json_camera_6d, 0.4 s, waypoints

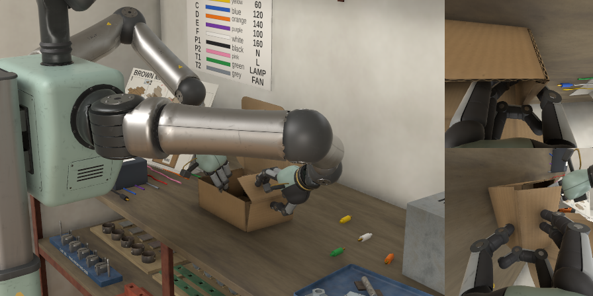R 126 124 1796, -43 34 83, -31 -92 22, 44, tips 0 -17 145, 23 45 146, 0 44 147, -23 -22 98. L -4 106 2000, 30 76 58, -59 -33 74, 5, tips 0 16 148, 23 -6 142, 0 -6 147, -23 25 82. Base. Camera 1591, -1 -96 -30
{"right": {"position": [0.126, 0.124, 1.796], "rotation": [-0.845, 0.164, -0.509, -0.312, -0.924, 0.219], "gripper": 0.044, "thumb": [0.000, -0.017, 0.145], "index": [0.023, 0.045, 0.146], "middle": [0.000, 0.044, 0.147], "ring": [-0.023, -0.022, 0.098]}, "left": {"position": [-0.004, 0.106, 2.000], "rotation": [-0.748, 0.566, -0.346, -0.590, -0.327, 0.738], "gripper": 0.005, "thumb": [0.000, 0.016, 0.148], "index": [0.023, -0.006, 0.142], "middle": [0.000, -0.006, 0.147], "ring": [-0.023, 0.025, 0.082]}, "base": [0.000, 0.000, 0.000]}

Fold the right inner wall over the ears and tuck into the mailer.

{"right": {"position": [0.118, 0.122, 1.810], "rotation": [-0.836, 0.172, -0.521, -0.403, -0.837, 0.371], "gripper": 0.041, "thumb": [0.000, -0.014, 0.144], "index": [0.023, 0.045, 0.146], "middle": [0.000, 0.044, 0.147], "ring": [-0.023, -0.022, 0.097]}, "left": {"position": [-0.005, 0.117, 2.003], "rotation": [-0.753, 0.555, -0.354, -0.587, -0.322, 0.743], "gripper": 0.000, "thumb": [0.000, 0.003, 0.143], "index": [0.023, -0.003, 0.141], "middle": [0.000, 0.001, 0.145], "ring": [-0.023, 0.023, 0.093]}, "base": [0.000, 0.000, 0.000]}
